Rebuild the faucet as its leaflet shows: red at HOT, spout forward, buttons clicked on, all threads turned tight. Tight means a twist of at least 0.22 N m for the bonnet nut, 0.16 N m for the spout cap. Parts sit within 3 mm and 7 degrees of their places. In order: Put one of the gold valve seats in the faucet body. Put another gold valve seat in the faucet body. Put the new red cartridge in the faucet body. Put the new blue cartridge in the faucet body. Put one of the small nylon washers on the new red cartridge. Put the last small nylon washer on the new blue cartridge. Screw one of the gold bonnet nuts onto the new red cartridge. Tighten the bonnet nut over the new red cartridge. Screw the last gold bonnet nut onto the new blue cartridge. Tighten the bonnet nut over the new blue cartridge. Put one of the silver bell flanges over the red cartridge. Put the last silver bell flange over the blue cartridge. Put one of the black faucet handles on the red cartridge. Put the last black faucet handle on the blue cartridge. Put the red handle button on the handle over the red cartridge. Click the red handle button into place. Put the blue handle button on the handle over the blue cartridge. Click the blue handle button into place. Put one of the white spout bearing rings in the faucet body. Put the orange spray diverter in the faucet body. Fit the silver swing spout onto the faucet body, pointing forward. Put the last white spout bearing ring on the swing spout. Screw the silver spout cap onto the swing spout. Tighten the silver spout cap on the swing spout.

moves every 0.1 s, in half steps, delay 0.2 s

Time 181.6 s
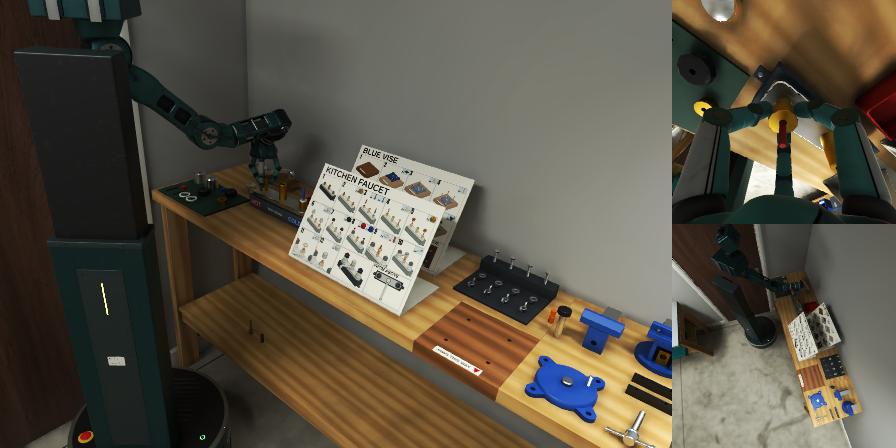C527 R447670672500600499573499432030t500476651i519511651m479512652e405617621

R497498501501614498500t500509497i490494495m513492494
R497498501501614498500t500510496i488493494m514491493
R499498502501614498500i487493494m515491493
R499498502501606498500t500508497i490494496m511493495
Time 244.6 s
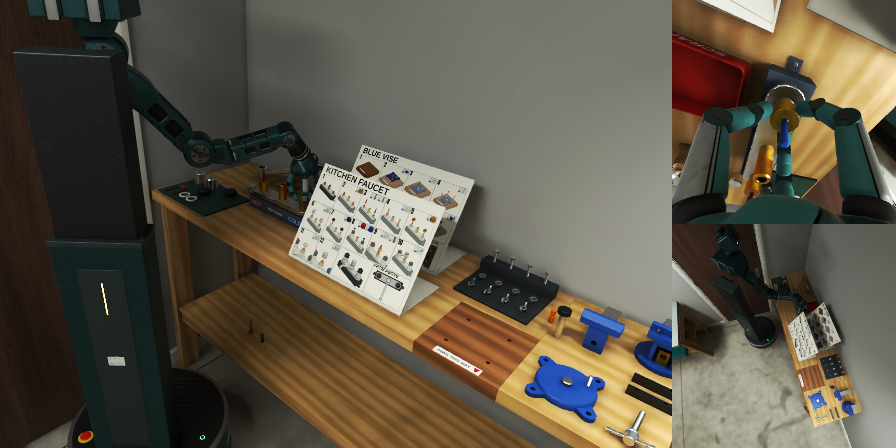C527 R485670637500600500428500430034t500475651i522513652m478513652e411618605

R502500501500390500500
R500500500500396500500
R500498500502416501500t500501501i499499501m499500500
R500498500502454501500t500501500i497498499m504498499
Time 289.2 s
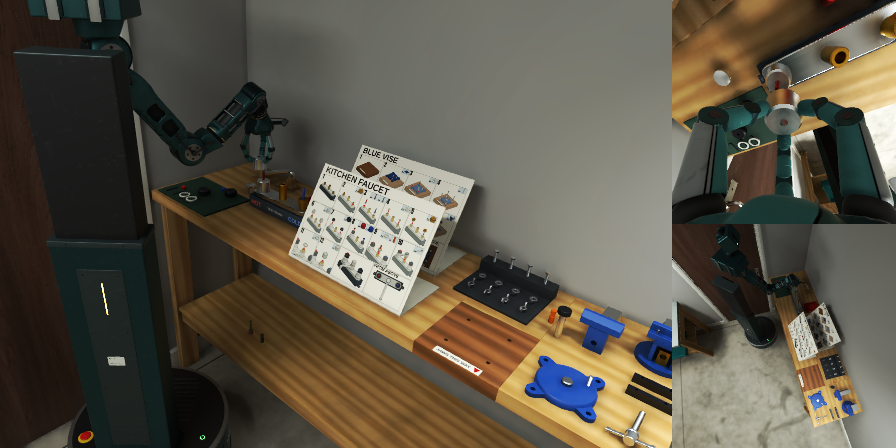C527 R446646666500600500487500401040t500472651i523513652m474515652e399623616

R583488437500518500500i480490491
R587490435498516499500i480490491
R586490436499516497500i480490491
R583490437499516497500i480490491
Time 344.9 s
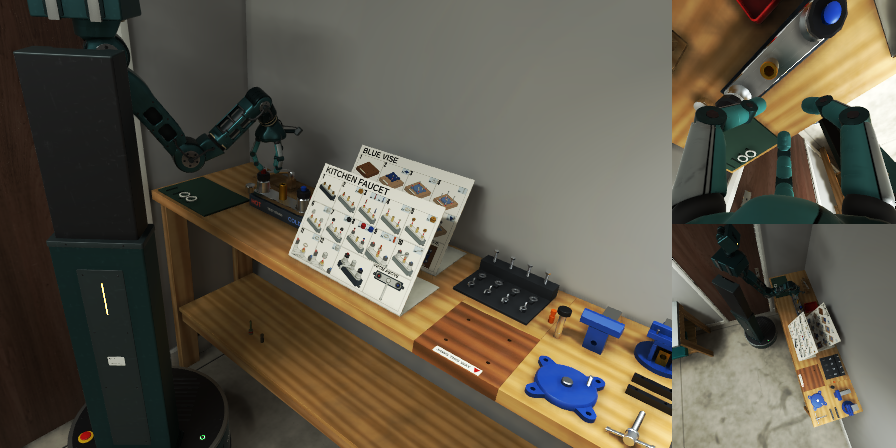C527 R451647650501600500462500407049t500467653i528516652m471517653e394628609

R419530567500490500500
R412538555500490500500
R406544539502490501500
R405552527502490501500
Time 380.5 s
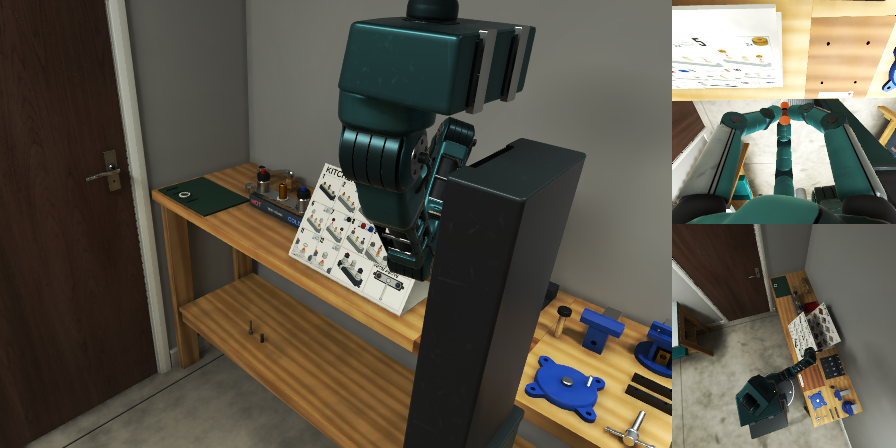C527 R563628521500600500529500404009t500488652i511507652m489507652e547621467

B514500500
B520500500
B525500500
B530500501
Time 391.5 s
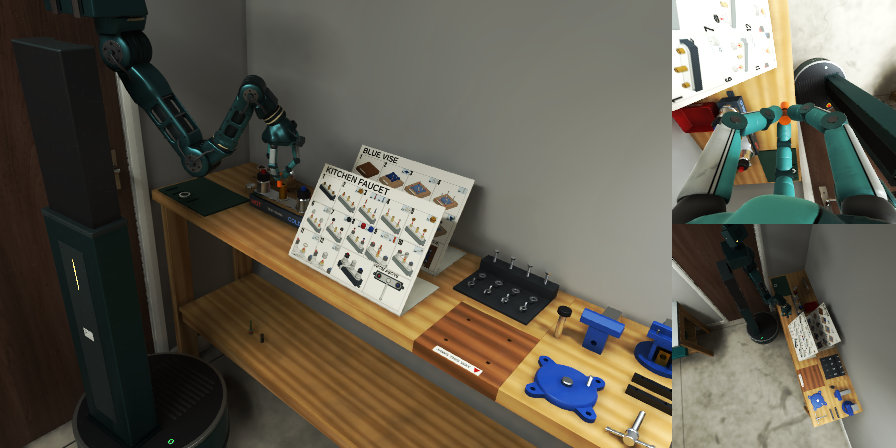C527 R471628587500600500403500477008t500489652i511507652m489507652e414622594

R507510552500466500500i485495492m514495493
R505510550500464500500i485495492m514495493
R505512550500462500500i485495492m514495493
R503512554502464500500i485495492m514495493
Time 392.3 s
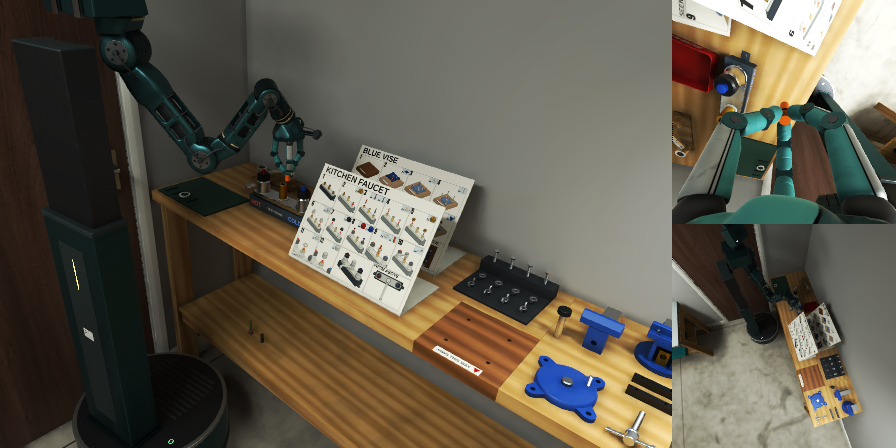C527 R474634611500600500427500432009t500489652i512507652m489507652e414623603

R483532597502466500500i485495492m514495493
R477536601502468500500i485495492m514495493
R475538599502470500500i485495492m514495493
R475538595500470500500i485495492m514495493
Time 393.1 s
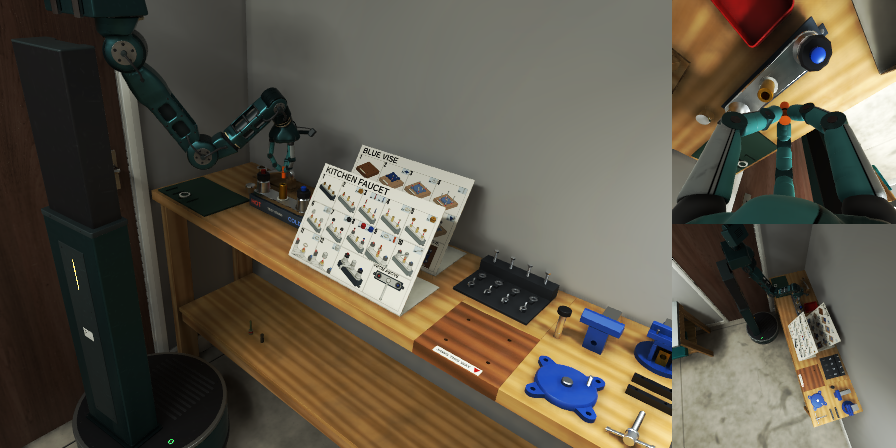C527 R466648650500600499465499406009t500489652i512507652m489507652e407626619

R498508506i485495492m515496492
R500502500i485495492m515496492
Ri484495492m514496493
Ri484495492m514496493
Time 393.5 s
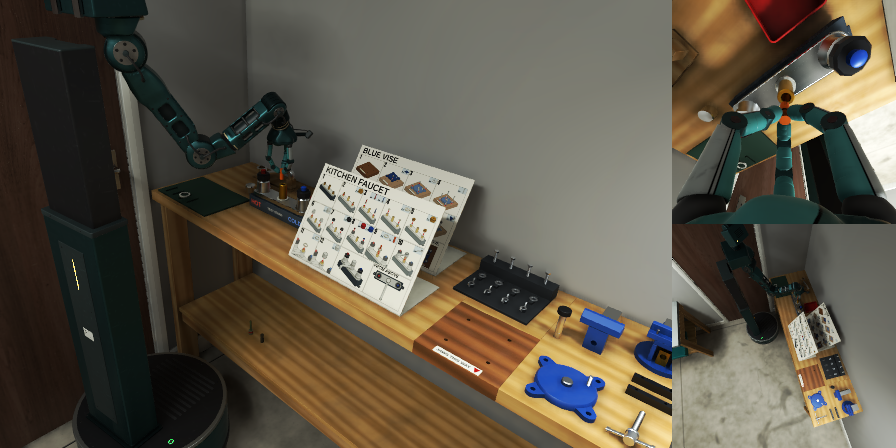C527 R465651655500600500470500405008t500489652i512507652m489506652e406627619

Ri484495492m514496493
Ri485495492m515496493
Ri485495492m515496493
Ri484495492m515496493
Ri484495492m515496493
Ri484495492m515496493
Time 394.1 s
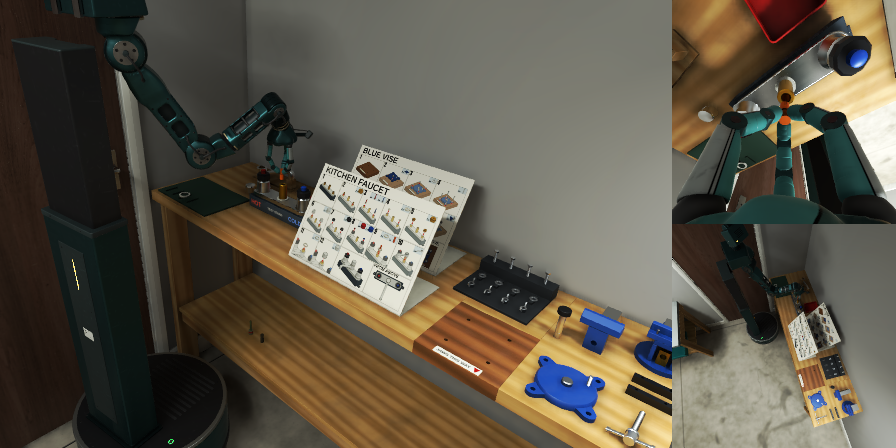C527 R465651655500600500469500405009t500489652i511507652m489507652e406627619

R502504500i484495492m515496492
R506510500t500510495i484495492m515496492
R506512500i484495492m515496492
R506510500i484495492m515496493
R502510498i484495492m515496493
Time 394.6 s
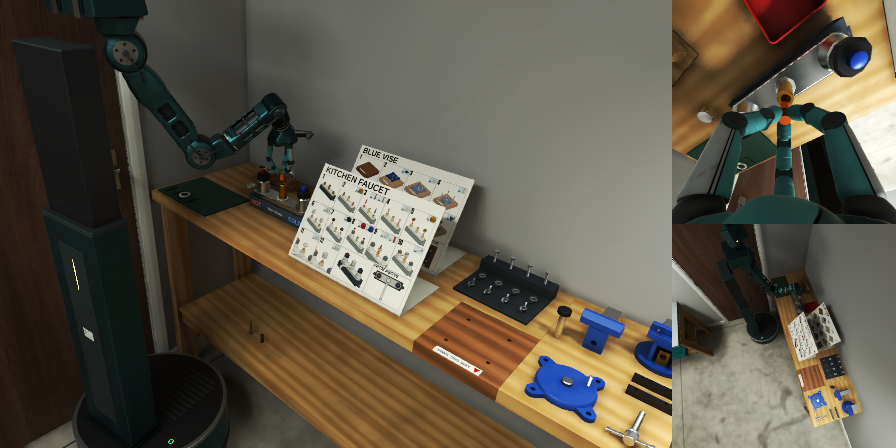C527 R466652655500600500469500405008t500489652i512507652m489506652e406627619

R500512498i484495492m515496493
R500512500i484495492m515496492
R500514500i484495492m515496492
R500520500i484495492m515496492
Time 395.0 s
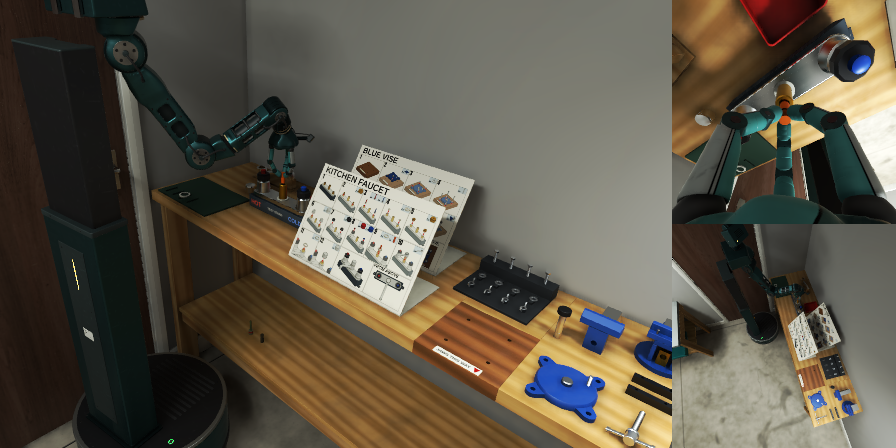C527 R466655655500600500469500405009t500489652i511507652m489507652e405627619

R500526500i484495492m515496493
R500522500i484495492m515496493
R500514500i484495492m515496493
Ri484495492m515496492
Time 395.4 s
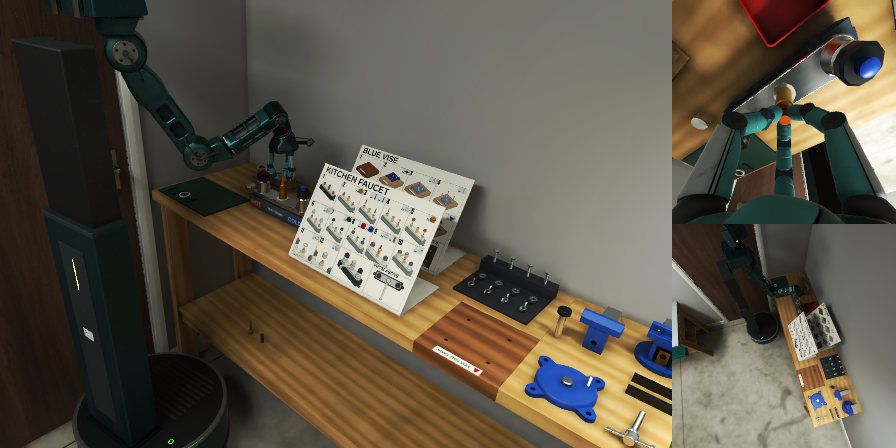C527 R466659655500600500469500405008t500489652i512507652m489506652e403628618

R500502500i484495492m515496492
Ri484495492m515496492
Ri484495492m515496493
Rt500507497i490497495m510497495
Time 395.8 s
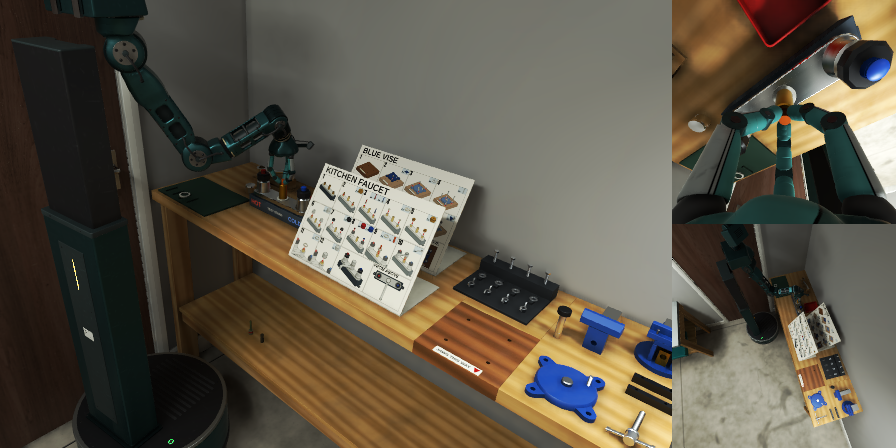C527 R466660655500600500469500405008t500489652i511507652m489506652e403628618

Rt500502499i497499499m502499499
Rt500499500i501500500m499500500
Rt500499500i501501500m499501500
Rt500498500i502501500m499501500
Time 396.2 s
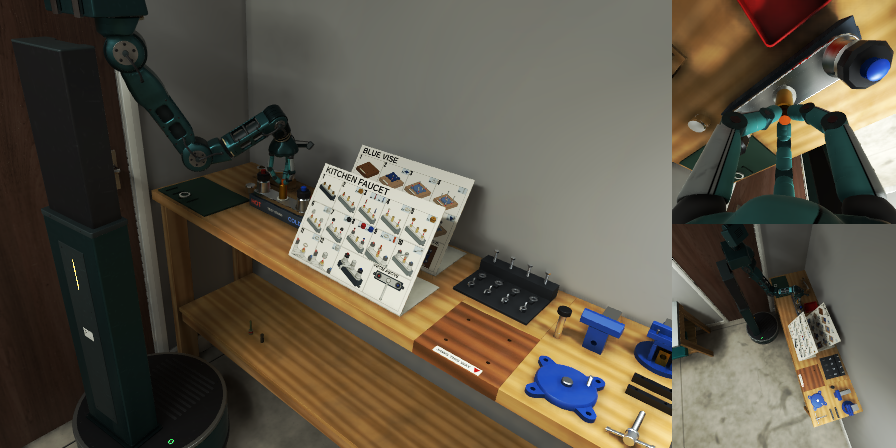C527 R466660655500600500469500405011t500487653i512507653m488507653e403628618

Rt500498499m498501499
Rt500495500i504502500m496502500
Ri503502500m497502500
Ri502501500
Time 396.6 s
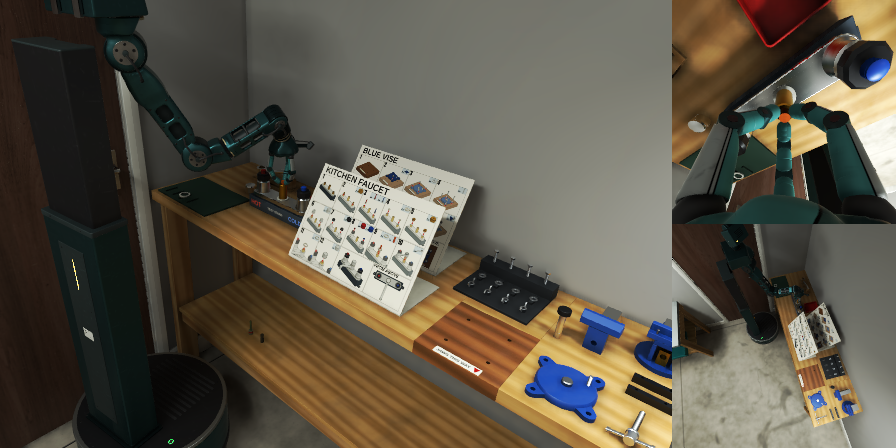C527 R466660655500600500469500405016t500484652i515508653m486508652e403628618

hold
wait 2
R500486500
R498470504t500497500i502501500m498501500
R495460514500494498500t500492500i507504500m493504500
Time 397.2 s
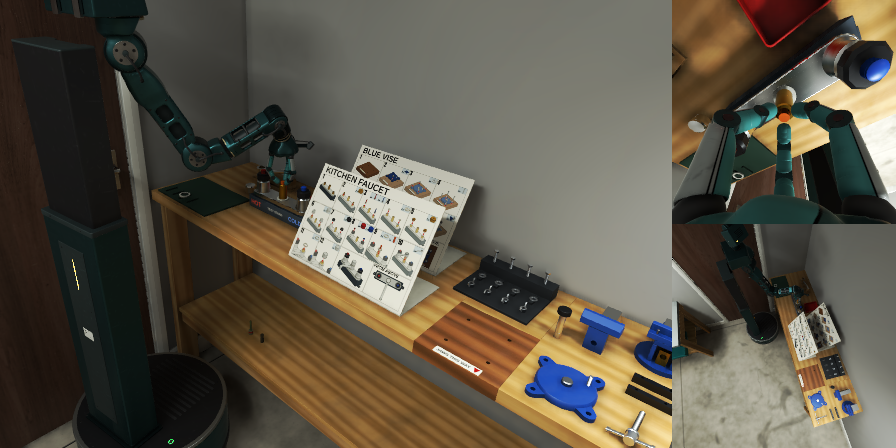C527 R466660655500600500469500405021t500481653i516510653m484509652e403628618

R485460527500486498500t500487500i511507500m489507500
R476464545500476500500t500486500i512507500m488507500
R467464564500468498500
R464464574502464498500
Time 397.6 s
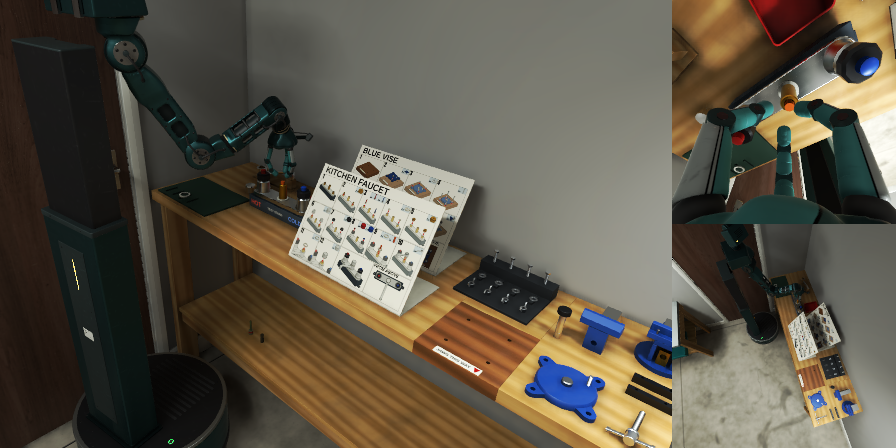C527 R464652659501600500476501403039t500472653i524514653m476514652e406626621

R462464576502462498500
R462464576502462498500
R464464576502462498500
R466466576502464500500
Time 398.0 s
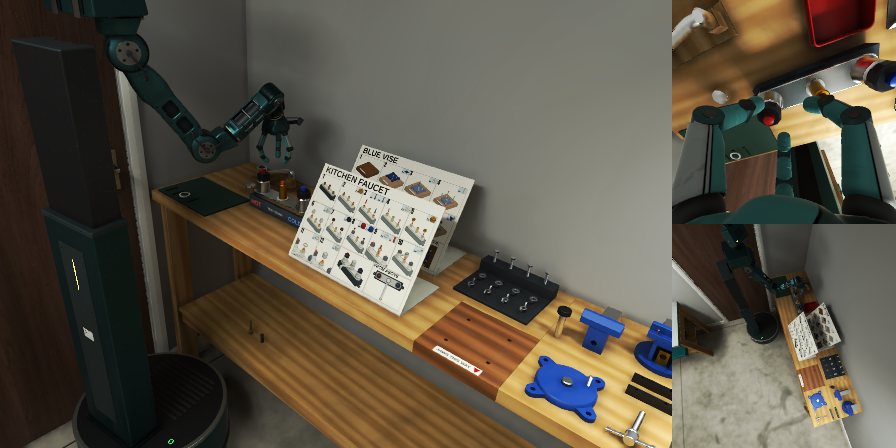C527 R456645674503600501502501400053t500465653i530517653m470517652e407623630

R466466578502462500500
R468468580502462498500
R470468582502462498500
R471466586502464496500
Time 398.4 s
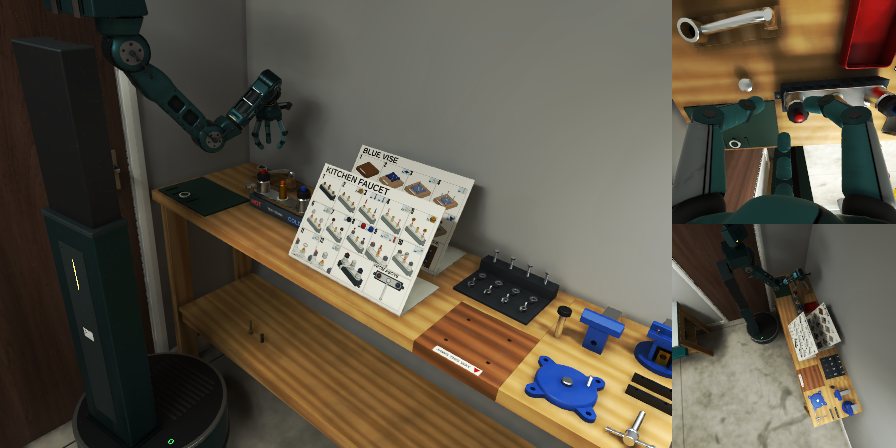C527 R449637690503600503530502405054t500465653i530517653m470517652e410617640

R473466590502464496500
R475468593502462496500
R477470593502462496500
R479470595502462496500
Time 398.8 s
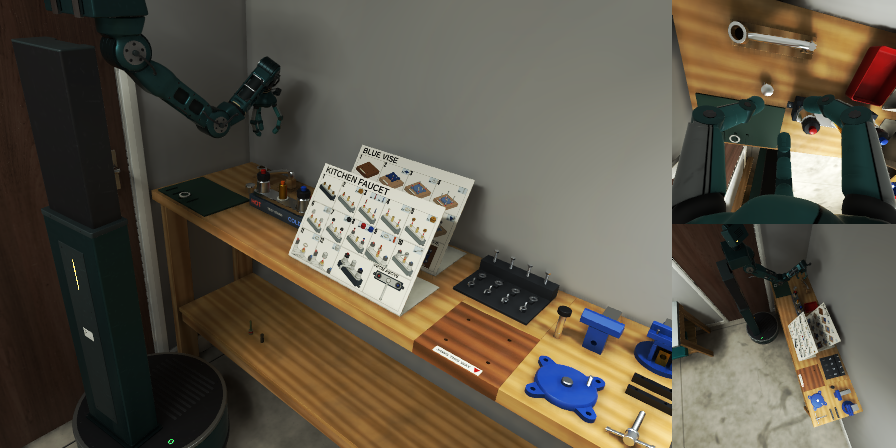C527 R443630709505600505554501416054t500465653i530517653m470517652e411606653

R479470595502462496500
R481470591502464496500
R482474583502468496500
R485480561502476498500
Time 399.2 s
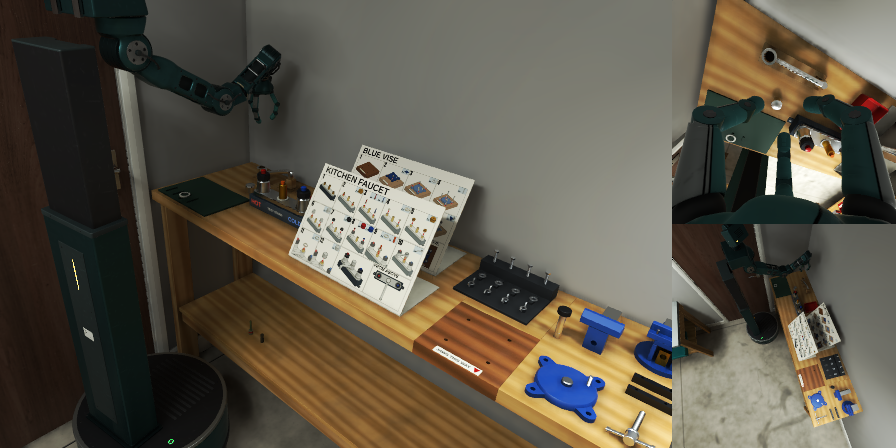C527 R439624729506600507576500435054t500465653i530517653m470517652e411589667

R490488539502484498500
R497496516
R500498504500498500500
hold
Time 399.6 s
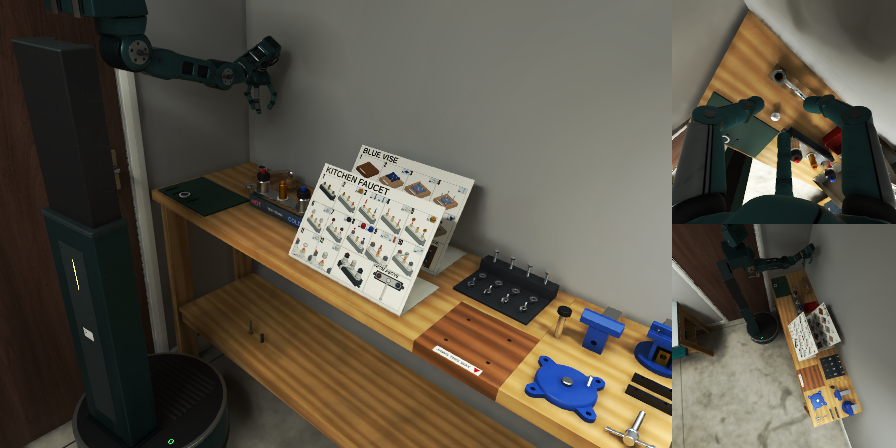C527 R436620741507599508585498447054t500465653i530517653m470517652e411577673

hold
R500502500
hold
R500504500
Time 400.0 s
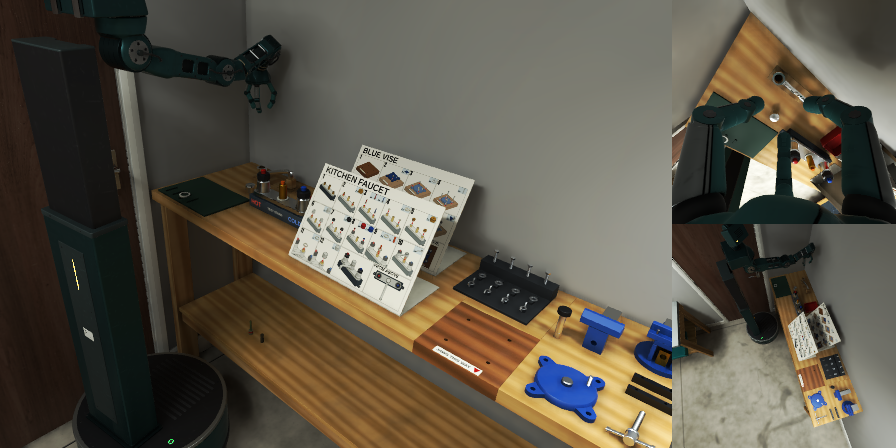C527 R436620741507599508585499448054t500465653i530517653m470517652e411576673

R500510500e500512500
R500520498e500522500
R500530500e500532500
R500540500e500540500
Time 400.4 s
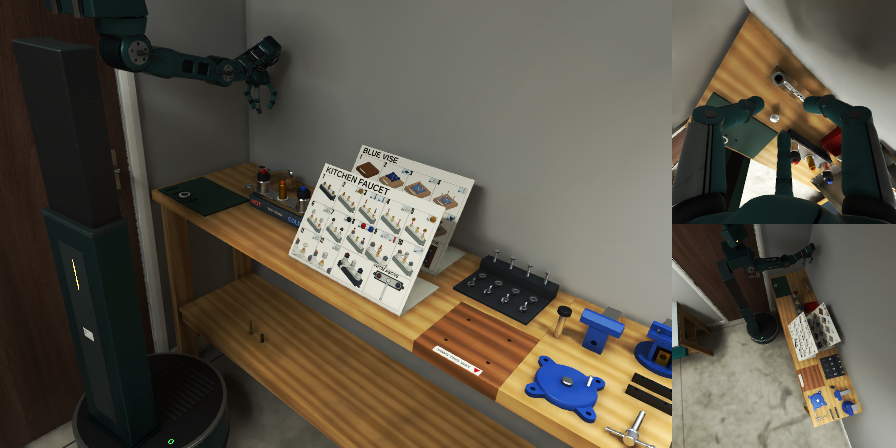C527 R436622741507599508585498448054t500465653i530517653m470517652e411578673

R500550500e500546500
R500556500e500548498
R500550500e500546498
R500544500e500544500
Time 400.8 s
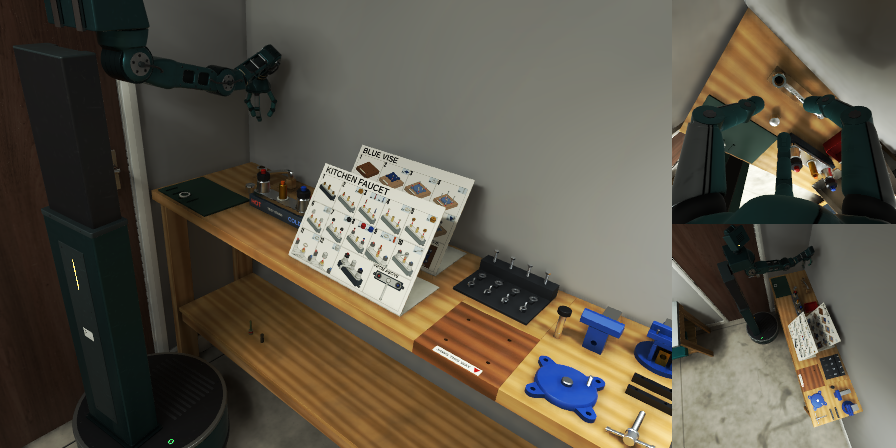C527 R436631741507599508585499448054t500465653i530517653m470517652e411587673

R500540500e500542500
R500538500e500540500
R500540500e500540500
R500540500e500540500
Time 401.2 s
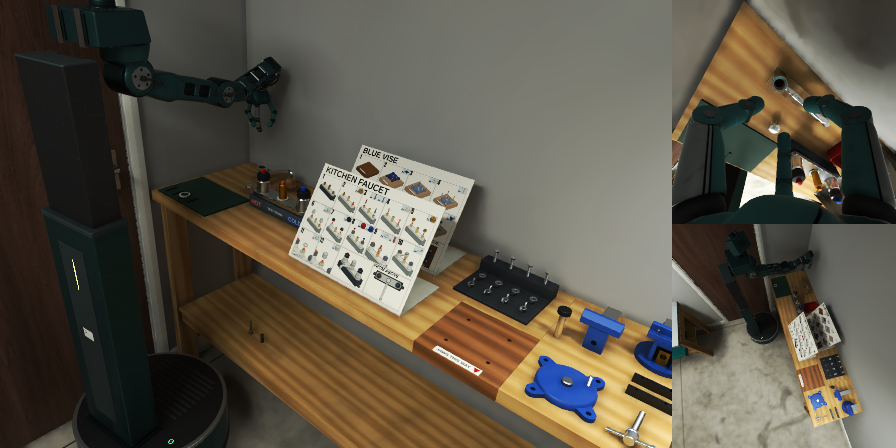C527 R436641741507599508585499448054t500465653i530517653m470517652e411597673

R500538500e500540500
R500540500e500542500
R500540500e500542500
R500542500e500542500
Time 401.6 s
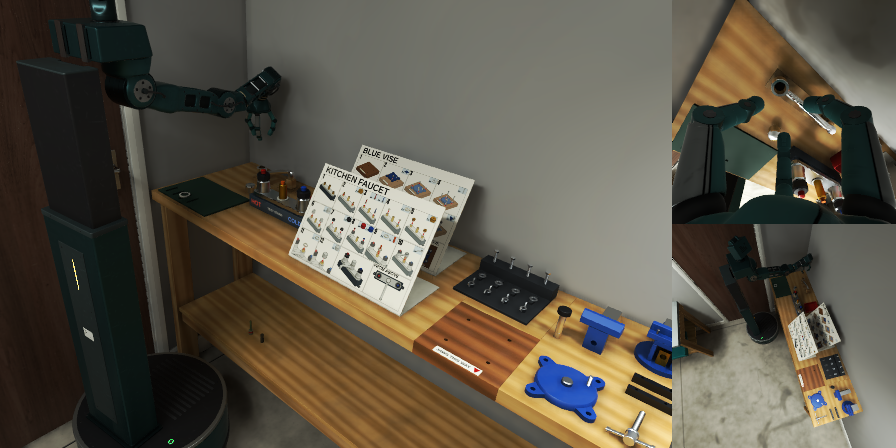C527 R436650741507599508585498448054t500465653i530517653m470517652e411605673

R500540500e500542500
R500542500e500542500
R500544500e500542500
R500542500e500542500
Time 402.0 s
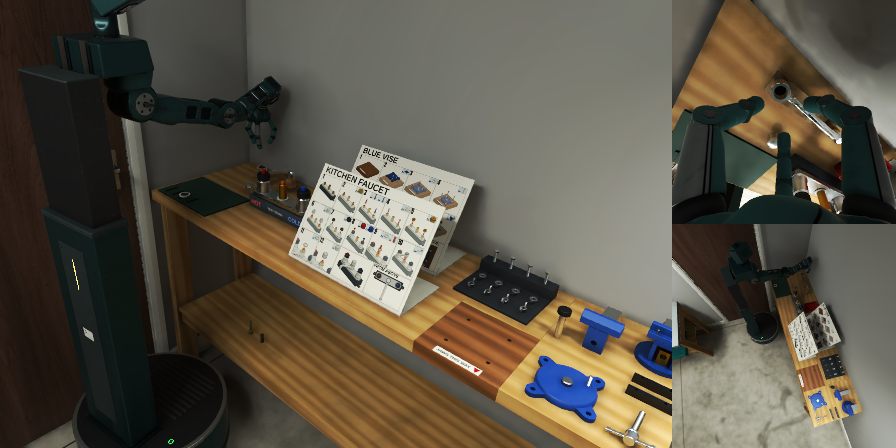C527 R436658741507599508585499448054t500465653i530517653m470517652e411614673

R500540500e500542500
R500542500e500542500
R500540500e500542500
R500536500e500542500
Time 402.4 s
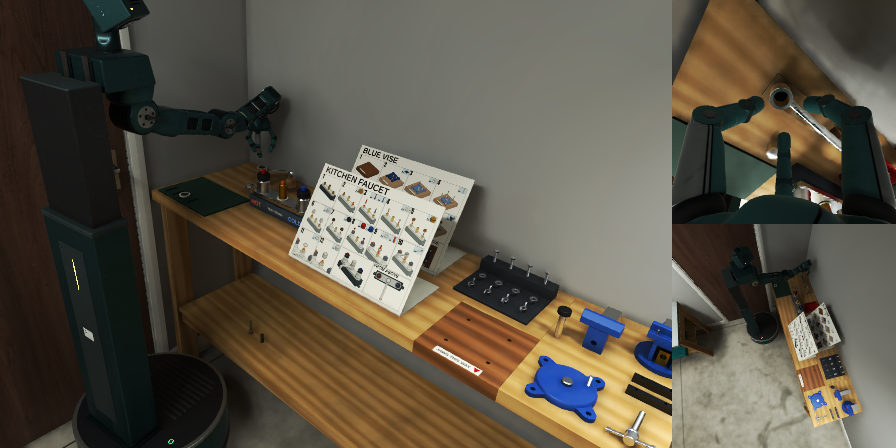C527 R436667741507599508585499448054t500465653i530517653m470517652e411623673

R500526500e500536502
R500516500e500522500
hold
R498502500
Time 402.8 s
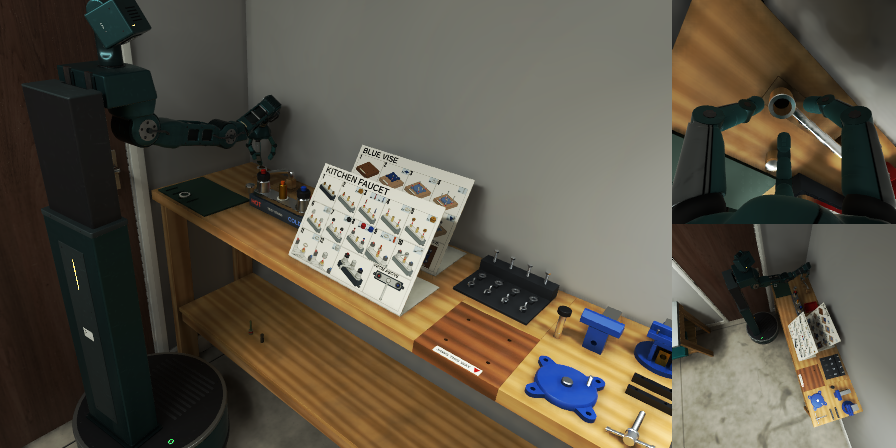C527 R436674741507599508585499448054t500465653i530517653m470517652e411630674

hold
hold
hold
R500516498
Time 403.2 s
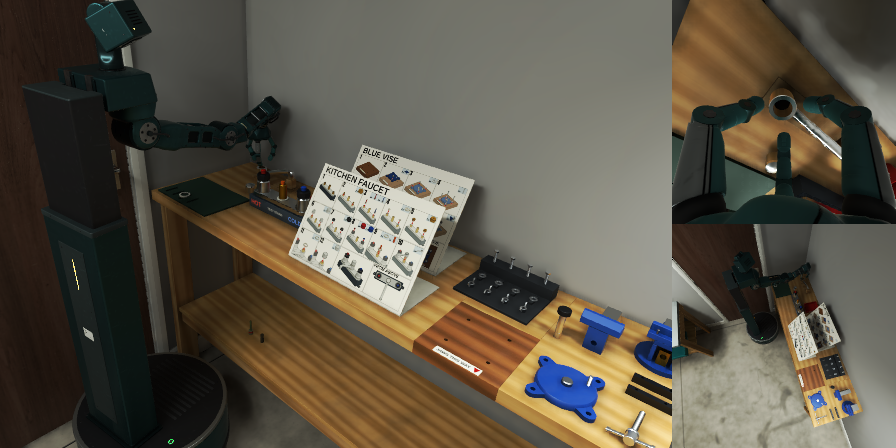C527 R436675741507599508585499448054t500465653i530517653m470517652e411630674

R500530498
R500542498
R500544500
R498536500
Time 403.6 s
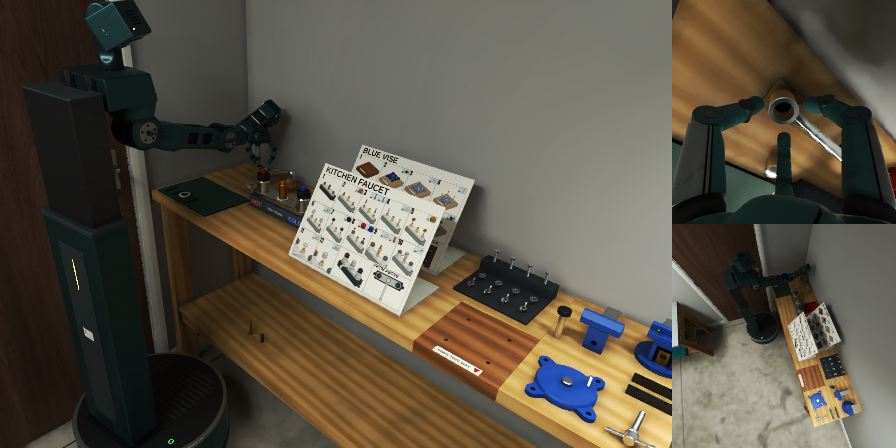C527 R436680741507599508585499448054t500465653i530517653m470517652e411633673

R500522500
R500510500
hold
hold
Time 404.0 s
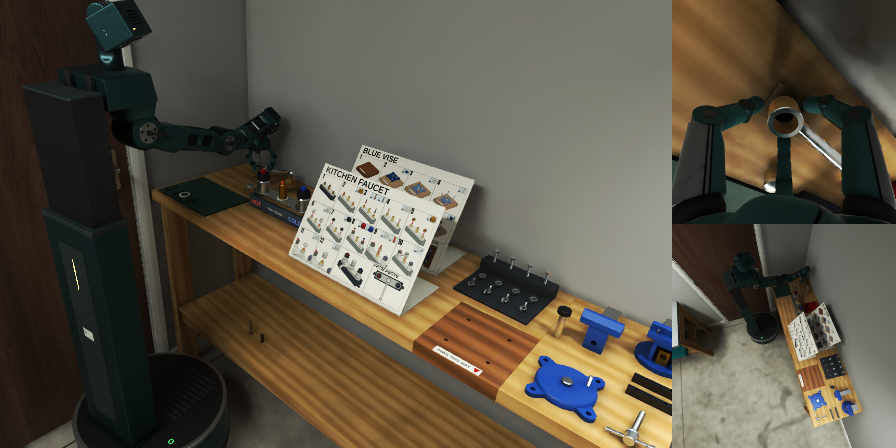C527 R436685741507599508585498448054t500465653i530517653m470517652e410635672

Rt500504500i497498500m502499500
Rt500506500i495497500m504498500
Rt500506500
Rt500506500i495497500m504498500
Rt500506500i495497500m504498500
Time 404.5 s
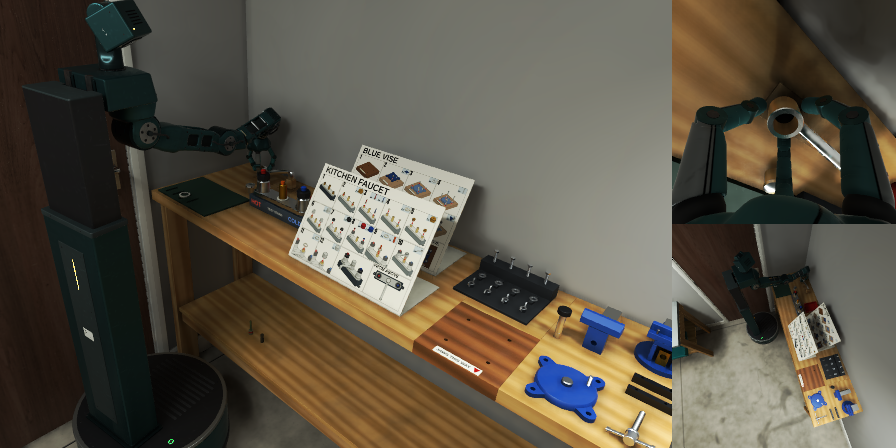C527 R436685741507599508585499448045t500470653i526515653m473516652e410635672

Rt500506500i495497500m504498500
Rt500501500i499499500m501500500
Rt500515493i481489490m519489491
Rt500529484i465480476m535480477
Rt500538475i455474461m544474463
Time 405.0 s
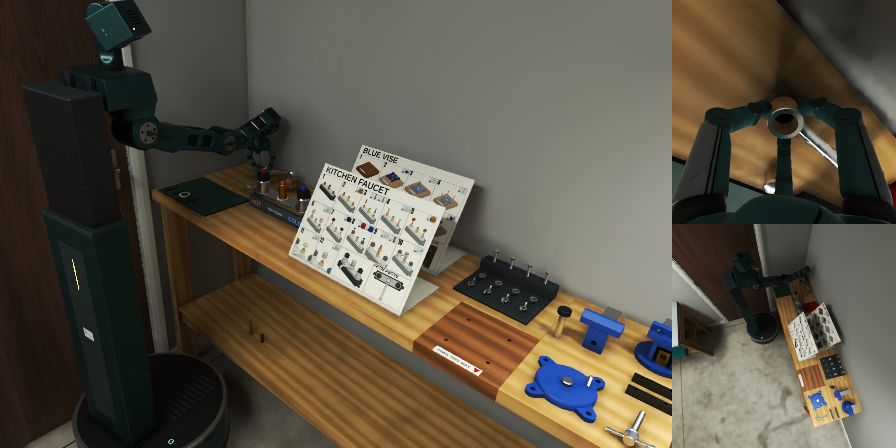C527 R436685741507599508585499448039t500474653i524514653m475515653e410635672

Ri456475462
Rt500535477
hold
hold
